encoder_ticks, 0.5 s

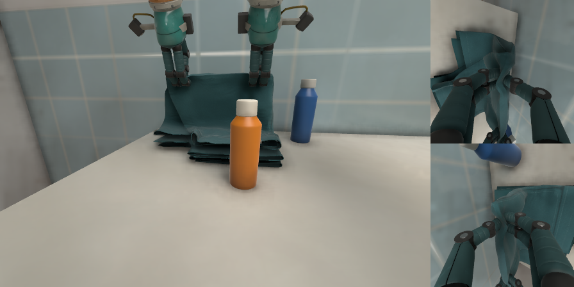R joints 118 42 -72 89 63 -84 -106, 652 -23 169, 58 -1 -81, -81 0 -58, 0, tips 0 -8 143, 12 9 145, -12 9 145. L joints 109 62 -65 100 -114 82 64, 648 154 168, 56 0 -83, 83 0 56, 2, tips 0 9 143, 12 -11 145, -12 -9 144. Torso joints 387. Base. Head 8 18. Camera 188 13 156, 94 13 -31, 14 -99 0
3389,2526,1227,3058,2761,1087,841,0,0,-8,143,12,9,145,-12,9,145,3289,2750,1305,3186,750,2979,2773,2,0,9,143,12,-11,145,-12,-9,144,387,0,0,2048,2138,2253

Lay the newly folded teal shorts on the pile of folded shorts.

3366,2502,1215,2991,2739,1131,808,0,0,12,132,12,-6,138,-12,-7,138,3265,2722,1295,3125,721,2933,2748,0,0,-10,132,12,5,138,-12,5,138,387,0,0,2048,2140,2254
